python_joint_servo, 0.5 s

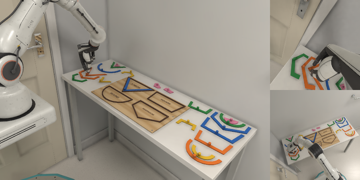R joints -14 42 93 41 49 -120, 630 271 51, 0 -1 -100, 17 98 -1, 5, tips 21 47 176, 22 86 178, 9 61 106, -14 57 94, -30 56 84. Torso joints 551. Base. Camera -182 -835 690, 66 56 -51, 66 -75 3
arm.servo_j([-0.238, 0.730, 1.630, 0.721, 0.857, -2.098])
arm.gripper.move(0.005)
arm.move_thumb(0.021, 0.047, 0.176)
arm.move_index(0.022, 0.086, 0.178)
arm.move_middle(0.009, 0.061, 0.106)
arm.move_ring(-0.014, 0.057, 0.094)
arm.move_little(-0.030, 0.056, 0.084)
torso.move(0.551)
base.move(0.000, 0.000, 0.000)

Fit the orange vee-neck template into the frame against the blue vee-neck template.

arm.servo_j([-0.241, 0.745, 1.630, 0.758, 0.844, -2.127])
arm.move_ring(-0.014, 0.058, 0.093)
